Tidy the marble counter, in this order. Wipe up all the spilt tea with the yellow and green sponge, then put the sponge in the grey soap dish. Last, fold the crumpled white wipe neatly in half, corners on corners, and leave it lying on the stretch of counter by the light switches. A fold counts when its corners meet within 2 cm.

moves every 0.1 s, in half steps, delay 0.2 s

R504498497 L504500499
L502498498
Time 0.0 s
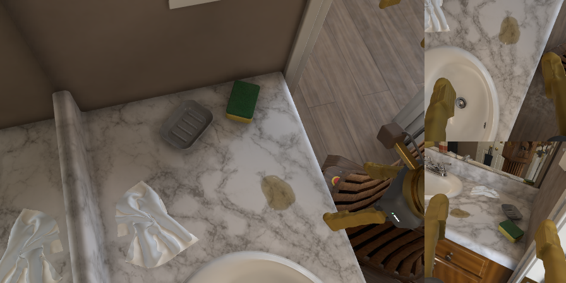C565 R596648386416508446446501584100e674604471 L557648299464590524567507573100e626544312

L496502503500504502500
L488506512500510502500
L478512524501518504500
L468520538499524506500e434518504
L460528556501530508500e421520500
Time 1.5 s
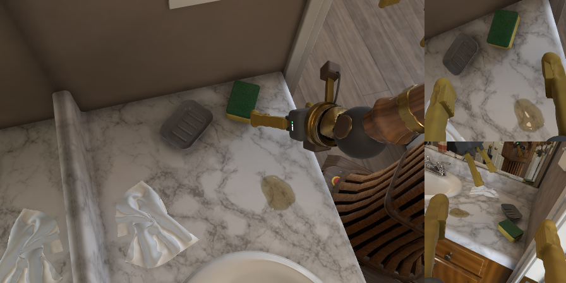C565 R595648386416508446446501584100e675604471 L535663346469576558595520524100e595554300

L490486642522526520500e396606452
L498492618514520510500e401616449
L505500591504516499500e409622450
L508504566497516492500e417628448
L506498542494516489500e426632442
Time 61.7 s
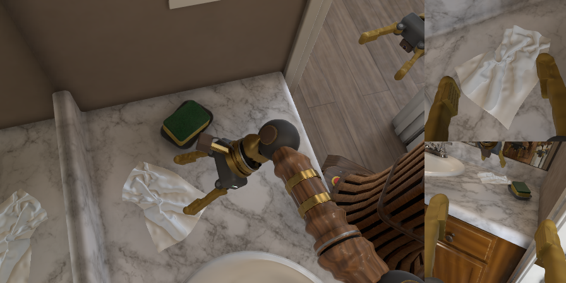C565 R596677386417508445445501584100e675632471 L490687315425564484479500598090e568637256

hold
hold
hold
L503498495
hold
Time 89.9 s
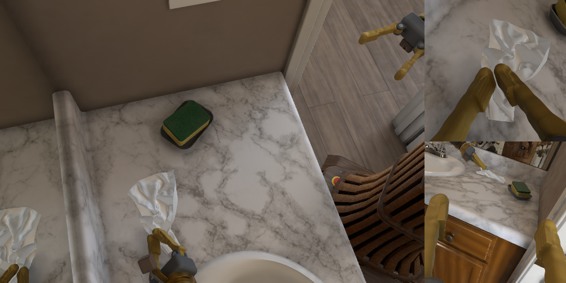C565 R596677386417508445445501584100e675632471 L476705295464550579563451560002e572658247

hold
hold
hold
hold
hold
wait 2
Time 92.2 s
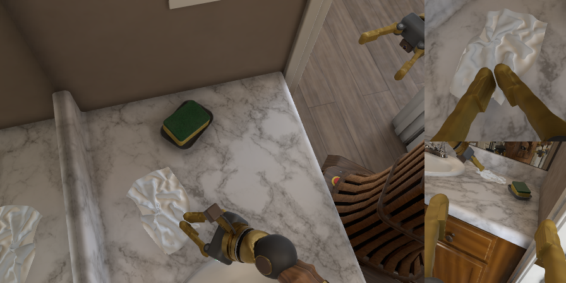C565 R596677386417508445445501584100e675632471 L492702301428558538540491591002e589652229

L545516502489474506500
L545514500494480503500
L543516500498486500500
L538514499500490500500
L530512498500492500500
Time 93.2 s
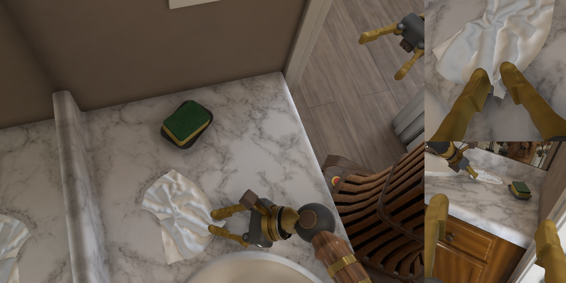C565 R596677386417508445445501584100e675632471 L505707302419557514516500599014e588653229

hold
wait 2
L504496499
L504488499
L506476499
L506460499500502500500
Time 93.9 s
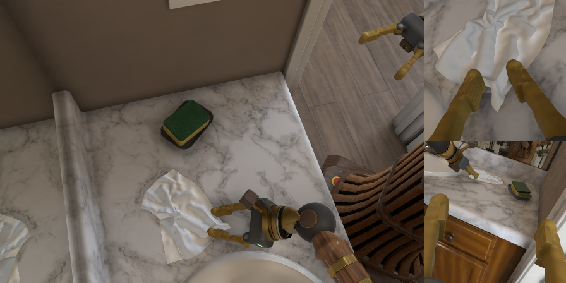C565 R596677386417508445445501584100e675632471 L506707302419557513516500599028e588653229

L504450499500506500509
L496446501498512498500
L486452503497520496517
L475460507497530494500
L465466509497540494517
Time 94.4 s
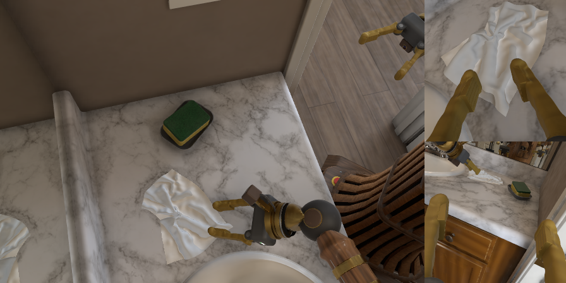C565 R596676386417508445445501584100e675632471 L506700302420558516519500598037e590652228

L461468511499544494500
L459468512499546496518
L459468512499546496500
L459470512497546496517
L461470511497544496500
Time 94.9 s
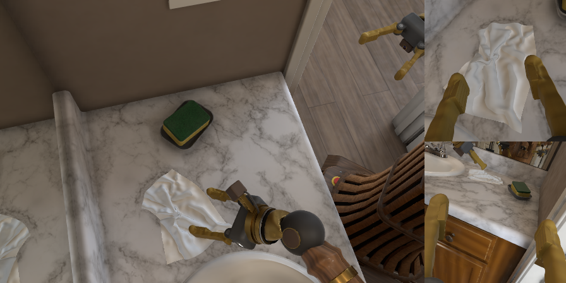C565 R596677386417508445445501584100e675632471 L499693305429562534544501590074e591651227

L467472510499540496507
L475476509500530498500
L485482507500522498500
hold
hold
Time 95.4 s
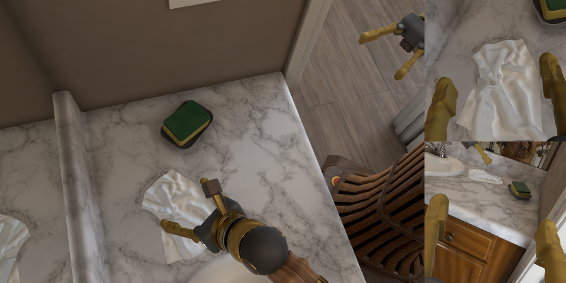C565 R596677386417508445445501584100e675632471 L491688307443564552568500574095e586649231

hold
hold
hold
hold
hold
L506500499
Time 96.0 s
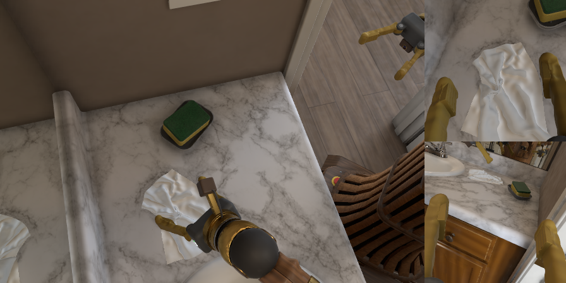C565 R596677386417508445445501584100e675632471 L489687308447565554572500570095e585648232

hold
hold
L506498499
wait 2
L499504504502500502496
L490512512502498502487
L476526525503496504500
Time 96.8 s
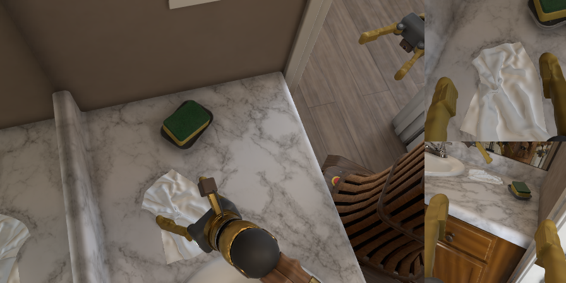C565 R596677386417508445445501584100e675632471 L490687308447565554572500570095e585649232

L464538537505496505489
L454548547505494507500
L452554550508494509494
L458554546
L470552536505496507500
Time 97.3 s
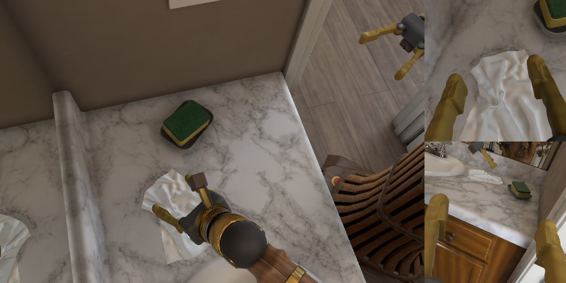C565 R596677386417508445445501584100e675632471 L484693313444562555570500571072e580648237

L482546524
L492542514
L499538506
L501534504
L505526503
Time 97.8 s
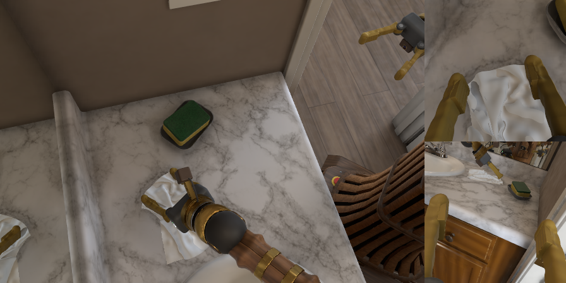C565 R596677386417508445445501584100e675632471 L477703320441558556568500573067e573651245

L505518503500500500503
L509508502
L513506502500500500510
L519506503500502498500
L525506503500502498508
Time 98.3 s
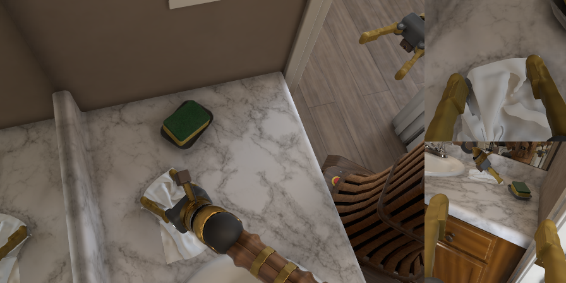C565 R596676386417507445445501584100e675632471 L476708321440557556568500573070e571652247

L533508504500504498500
L538506507500504498503
L545508510500506498500
L554508514499508496500
L564508517499510496500
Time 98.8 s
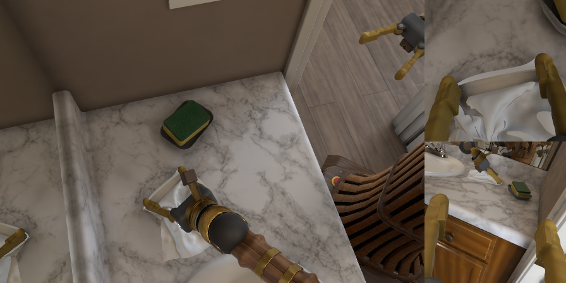C565 R596676386417508445445501584100e675632471 L479709322441556557570501572088e573652246

L571508521497512496500
L577508522498512498500
L580508524500514498500
L579508522500514498500
L577508522499514496500
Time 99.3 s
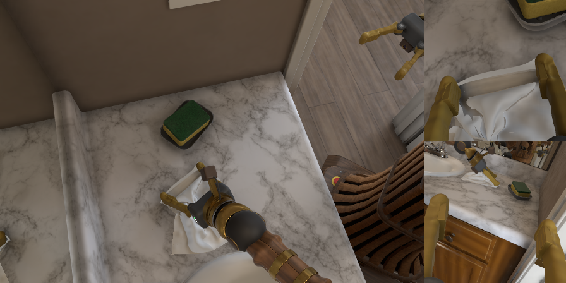C565 R596676386417507445445501584100e675632471 L490709325445557561574501567088e576651241

L576510525497514496500
L576510529497514496500
L575510531500514498500
L573510533500514498500
L572510536500514498500
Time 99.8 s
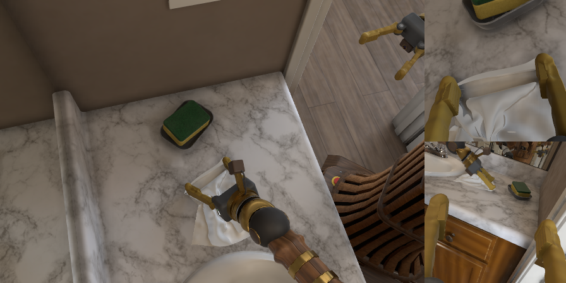C565 R596676386417507445445501584100e675632471 L504709330451557566580501559088e580651237

L572510536498514498500
L569510534498512498500
L565510531498512498500
L554510527500510498500
L540508519500508498500
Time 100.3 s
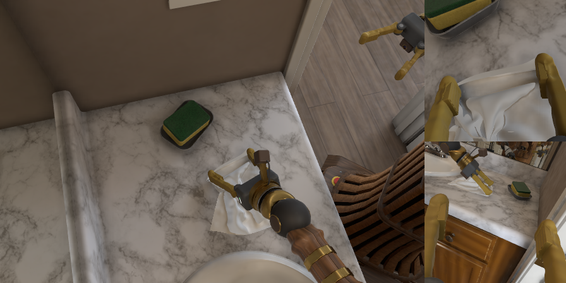C565 R596676386417508445445501584100e675632471 L517709336457557570586501552088e582652235

L527502511
L517494505
L510476500
L509458494498502498500
L512442477498504498500
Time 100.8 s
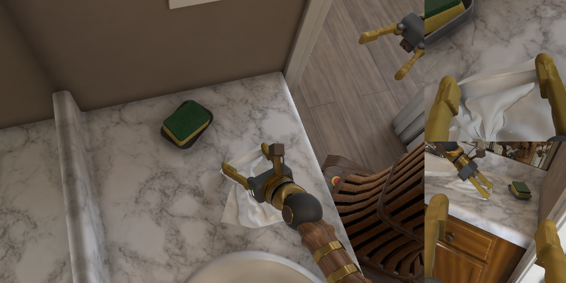C565 R596677386417508445445501584100e675632471 L524708340461557572588500548088e582652235

L521438458496506499504
L532438431493510497500
L540438411493514495503
L547440400491518496500e557506459
L547442402493518495500e555506465
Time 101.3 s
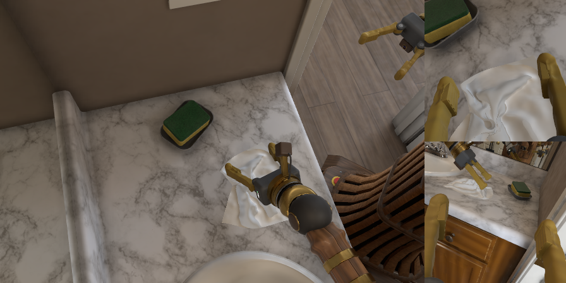C565 R596676386417508445445501584100e675632471 L526698334463559572589501545092e588651229

L540452419493514497500e536500477
L530466442495510497500
L518482464
hold
hold
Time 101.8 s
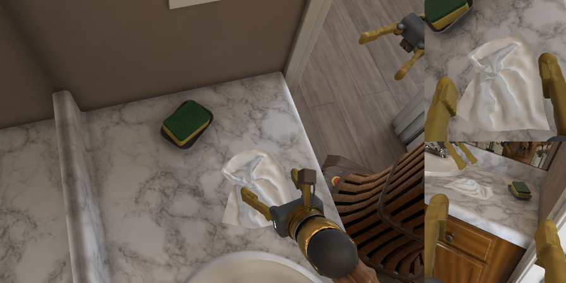C565 R596677386417508445445501584100e675632471 L534688317472564572593501536094e604654220

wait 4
L502498498
hold
hold
L504506491502502500490
L507516484504506501460
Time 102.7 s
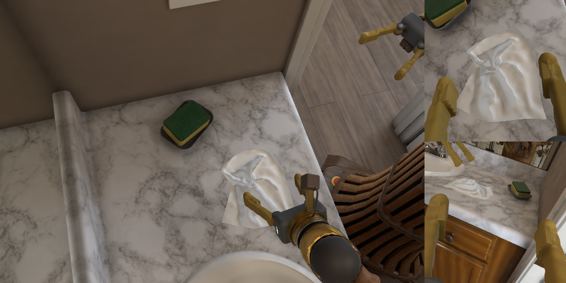C565 R596676386417508445445501584100e675632471 L534687314473564572594500535094e605654219

L515536473507510503460
L520552464509512504460
L523562459511514504469
L521562461511512504485
L515554473
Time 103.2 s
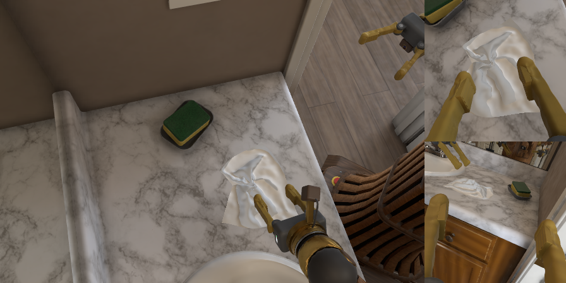C565 R596677386417508445445501584100e675632471 L536692311476562575595500531042e609655218

L511546484504506501500
L505538495
L504534499
L502530502
L502526502
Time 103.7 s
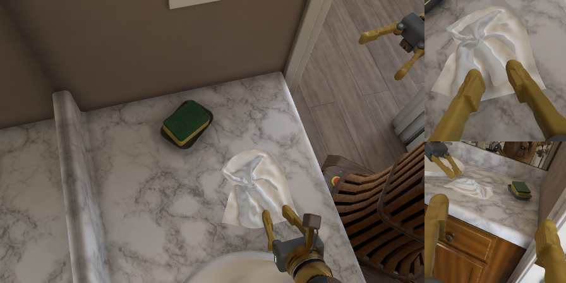C565 R596676386417508445445501584100e675632471 L538703306479558579597500525027e613658216

L502520502
L502514502
hold
hold
L504504499
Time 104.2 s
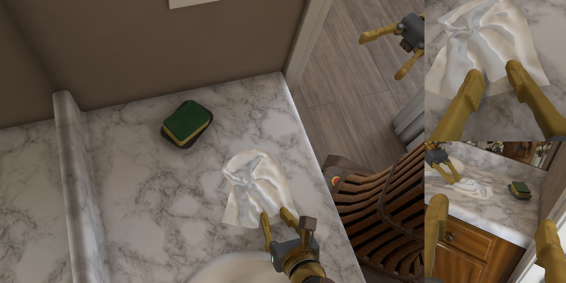C565 R596676386417508445445501584100e675632471 L538708307480557579597500525027e611658217

L504504499500500500490
L504506499500500500490
L504506499500500500490
L504504497500500500495
hold
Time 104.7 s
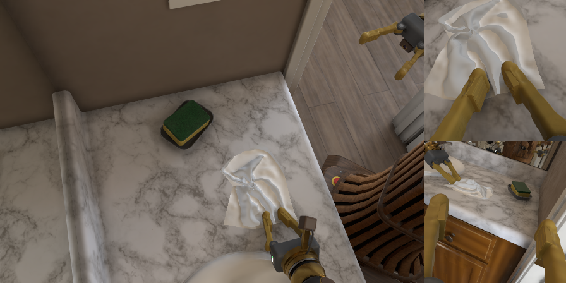C565 R596676386417508445445501584100e675632471 L538709307479557579597500525017e611658217

hold
hold
hold
hold
hold
hold
L504504499
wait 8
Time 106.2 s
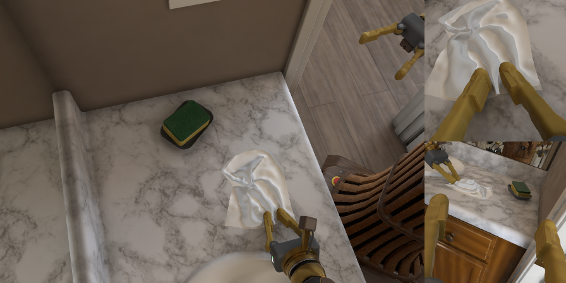C565 R596676386417508445445501584100e675632471 L538709307479557579597500525012e611658217

hold
hold
hold
hold
hold
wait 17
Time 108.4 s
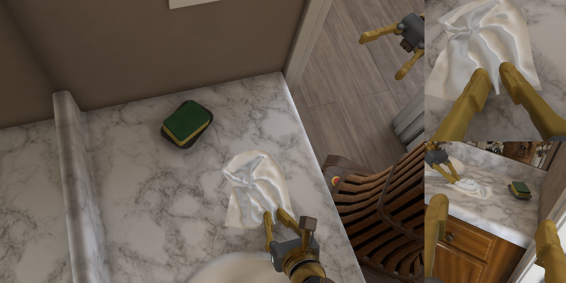C565 R596676386417508445445501584100e675632471 L538709307479557579597500525012e611658217

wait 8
L504504497498500498494
L504504497498500498494
L504504499500500500495
L504504499500500500500
hold
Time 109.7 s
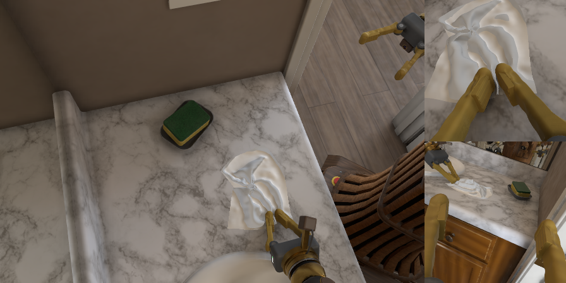C565 R596676386417508445445501584100e675632471 L538709307479558579597500525002e611658217

hold
hold
hold
hold
hold
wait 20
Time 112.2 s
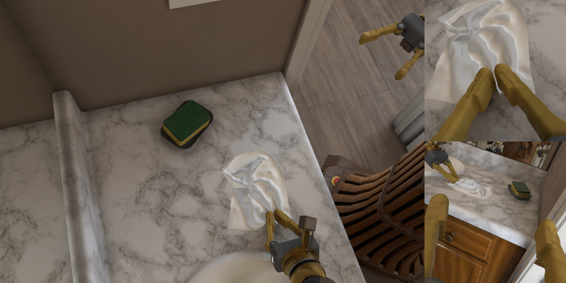C565 R596676386417508445445501584100e675632471 L538709307479557579597500525002e611658217

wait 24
L504498499495502497500
L502490502489500496500
L501476508478500492500
L498460513468498492500
L497452517459498489500
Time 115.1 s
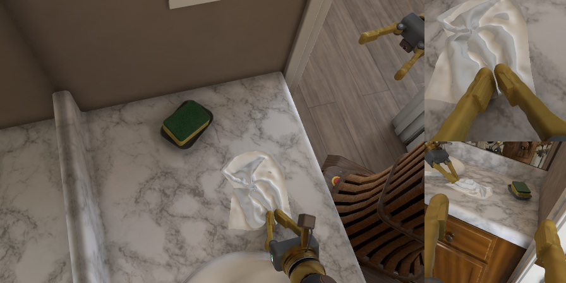C565 R596677386417508445445501584100e675632471 L538708307480560577597500525002e610657217

L491450520455498488500
L488452523455496488500
L487454527455496488500
L485458529455496488500
L484462534453496486500
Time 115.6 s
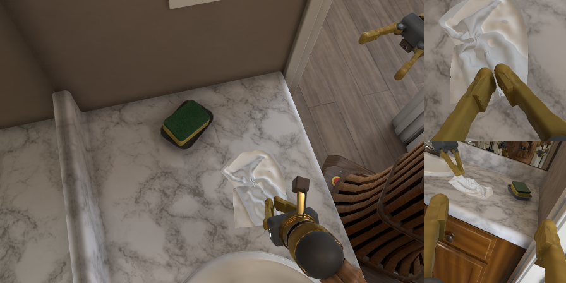C565 R596676386417508445445501584100e675632471 L536699311485581557597500526002e600653221

L482466536453496486500
L481470540455498486500e383454615
L481476542455498486500
L481484542455498486500
L482490544455498486500
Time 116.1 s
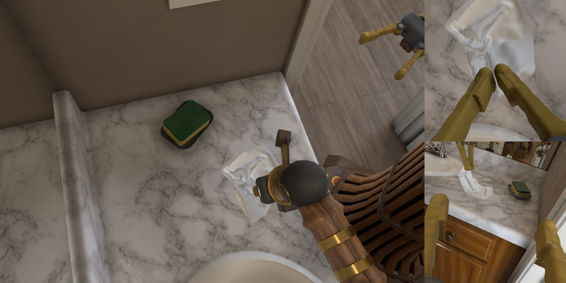C565 R596677386417508445445501584100e675632471 L532692318492596527596500528002e582645235

L481494542455496486500
L481500542455496486500
L481506542455498486500
L483512540455498486500
L485518537455498486500
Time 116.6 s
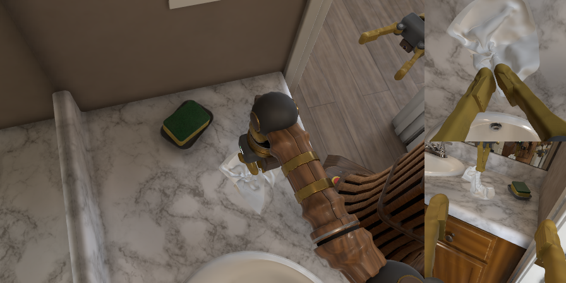C565 R596676386417508445445501584100e675632471 L527691327502600495595500530002e566637259

L486524533455498486500
L489530530455498486500e480512675
L493534526455498486500e490520677
L494536521457498486500e502534675
L495542517463498489500e510550661
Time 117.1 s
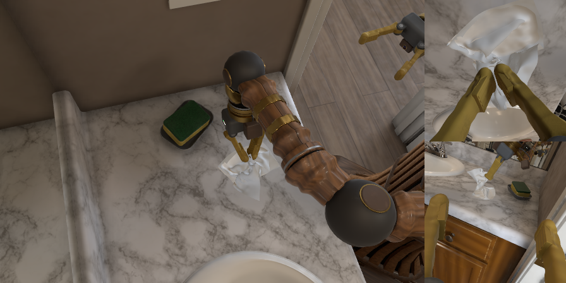C565 R596677386417508445445501584100e675632471 L524696335513592463595499532002e559635286

L497546515472498491500e516560641
L500542510e515556611
L503532506
L506520499
hold
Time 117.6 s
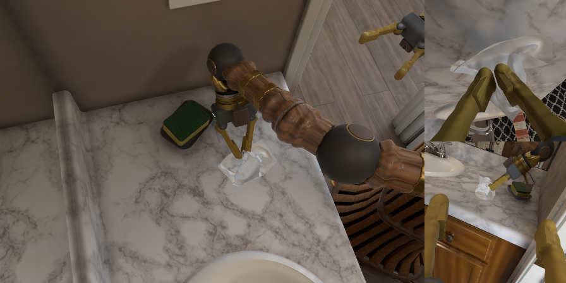C565 R596676386417508445445501584100e674632471 L522705339520581444594499534002e560639311

hold
hold
hold
hold
hold
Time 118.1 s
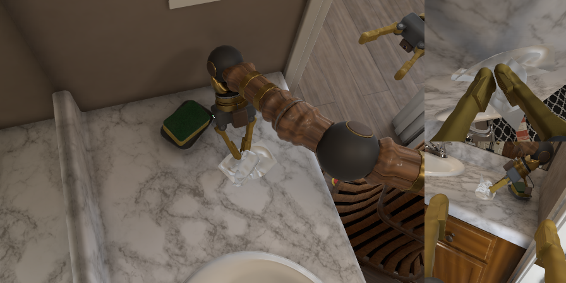C565 R596676386417508445445501584100e675632471 L521707340520581444594500533002e561640313

hold
hold
hold
hold
hold
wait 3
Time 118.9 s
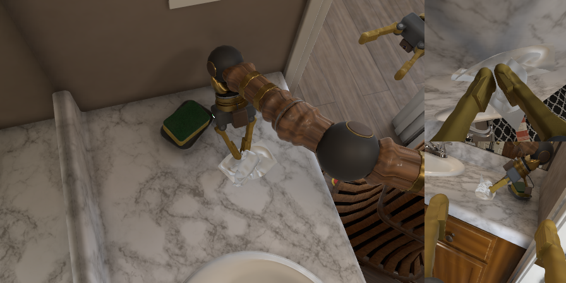C565 R596677386417508445445501584100e675632471 L521707340520581444594500533002e561640312

hold
hold
hold
hold
hold
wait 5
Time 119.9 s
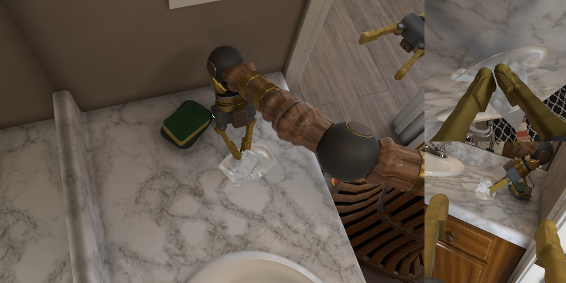C565 R596676386417508445445501584100e675632471 L521707340520581444594500533002e561640312

hold
hold
hold
hold
hold
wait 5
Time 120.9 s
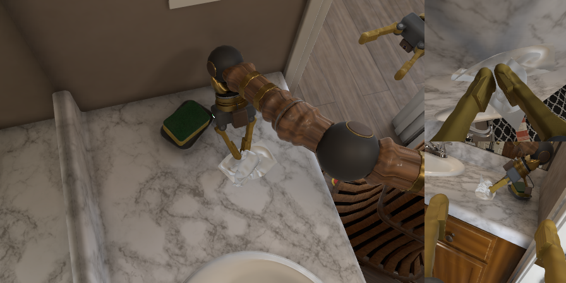C565 R596676386417508445445501584100e675632471 L521707340520581444594500533002e561640312

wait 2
L509498496
L512498500500502500500
L518498507502504502500
L523498512502506502500
L525496514504506501500
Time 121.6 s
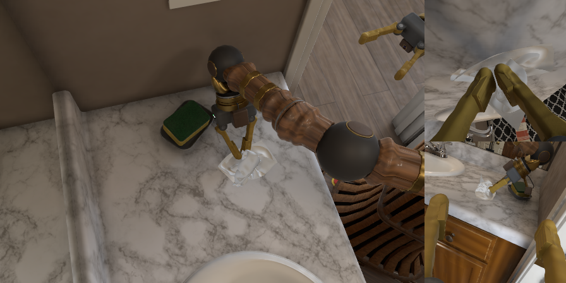C565 R596677386417508445445501584100e675632471 L522707340520581444594500533002e561640313

L525496514504506501500
L522496510
L518498507502504502510
hold
hold
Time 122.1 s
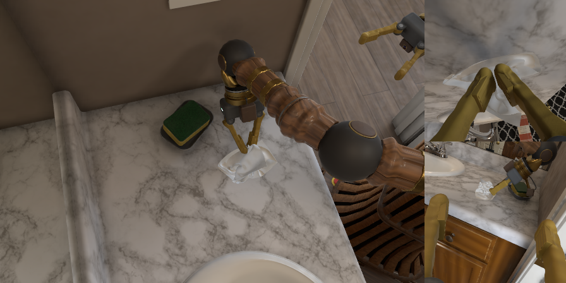C565 R596676386417508445445501584100e675632471 L525706344517582446596500529003e561638312

hold
L506498497500500500512
hold
hold
hold
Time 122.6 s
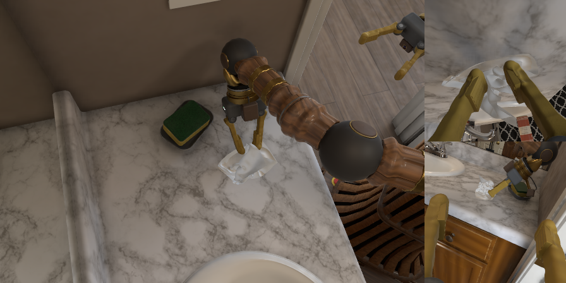C565 R596676386417508445445501584100e675632471 L526706344516583446596500528024e561638312

hold
L506492499
L505484503
L501470514
L500458520502498502505
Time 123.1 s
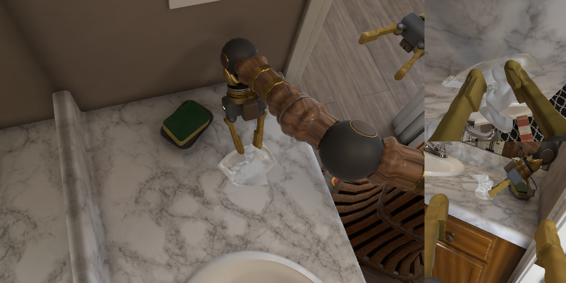C565 R596676386417508445445501584100e675632471 L526706344516582446596500528024e561638312

L500452522507496503500
L503450516512490508510
L507454507521484512500
L510456500528480517509
L513458495534476518500
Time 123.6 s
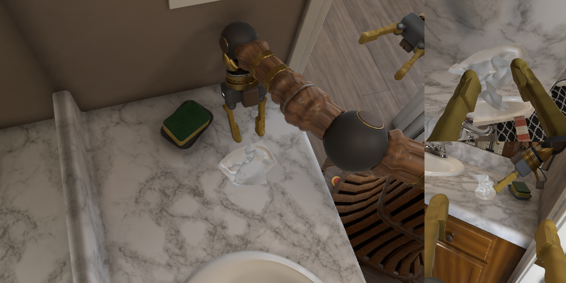C565 R596677386417508445445501584100e675632471 L525698349516585450595501531038e562635314

L513458495536474520509
L513456495536472520500
L513456495536472518510
L513456495536474518500
L513458495536474520506
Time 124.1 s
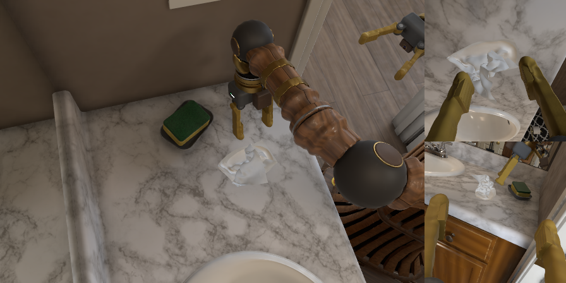C565 R596676386417508445445501584100e675632471 L527689349510596474588504548058e561626298

L511464494532472520500
L510470490529470523503
L506480487523470526500
L505488485517468527500
L505496483514466530500
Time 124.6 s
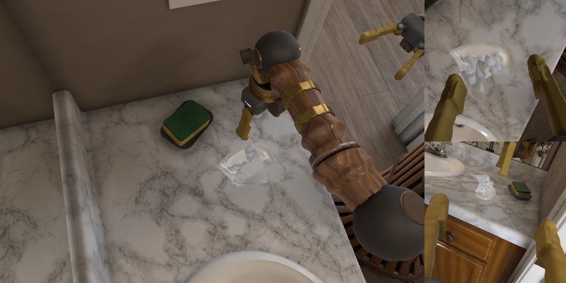C565 R596676386417508445445501584100e675632471 L528682348498600498576503565073e564622280

L505498483514466530504
L503500481514466530500
L503500481512466530500
L503500481512464530500
L502500479512464530504
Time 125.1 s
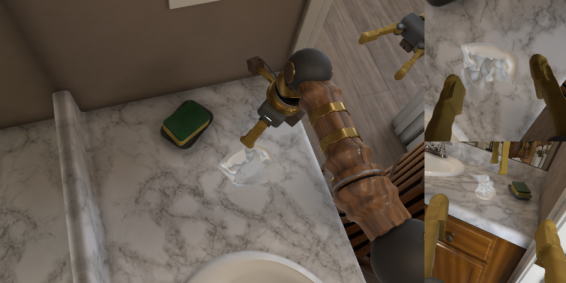C565 R596676386417508445445501584100e675632471 L528682345477597506557509581077e567620269

L502500479512464532500
L502500477512464530500
L502498479510464531500
L502500479510464531504
L504500479510464533500
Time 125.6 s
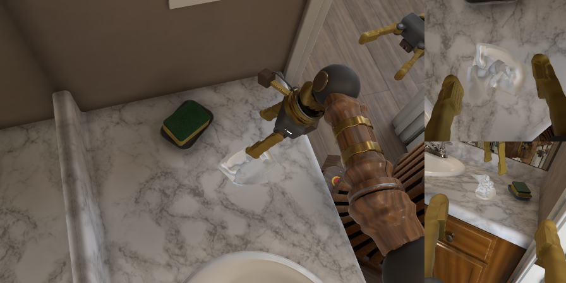C565 R596676386417508445445501584100e675632471 L528682341455589505532512594081e569620263

L504500479512466532500
L504498479512466532500
L504498479512466530504
L504498479510466531500
L505498481509466529500
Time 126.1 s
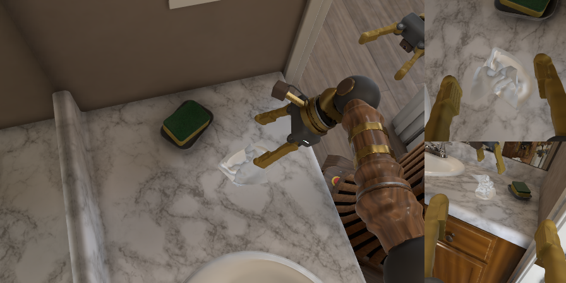C565 R596676386417508445445501584100e675632471 L528682337436576498506508600088e570619263

L503498483508472523500
L504500487505480517500
hold
hold
hold
